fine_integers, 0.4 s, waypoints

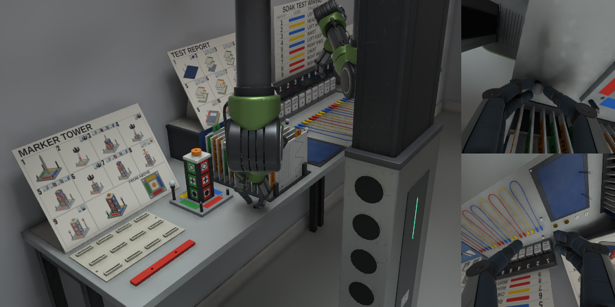R 335 -511 263, 29 -11 -95, 34 94 0, 50, tips 0 -34 145, 12 33 147, -12 33 147. L 271 20 14, 5 -20 -98, 97 26 0, 14, tips 0 17 145, 12 -15 147, -12 -15 147. Base. Camera -462 914 715, 61 -67 -43, -76 -65 -6
33523,-51142,26265,4853,27916,-807,4961,0,-3374,14537,1152,3278,14677,-1152,3317,14652,27109,1972,1443,18061,23560,-1903,1435,0,1682,14515,1151,-1465,14666,-1152,-1461,14674,0,0,0

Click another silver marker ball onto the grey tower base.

33515,-51147,26267,4853,27917,-807,4956,0,-3378,14532,1152,3290,14674,-1152,3240,14648,27113,1974,1445,18061,23563,-1905,0,0,1210,14397,1152,-899,14553,-1151,-813,14550,3,-1,0
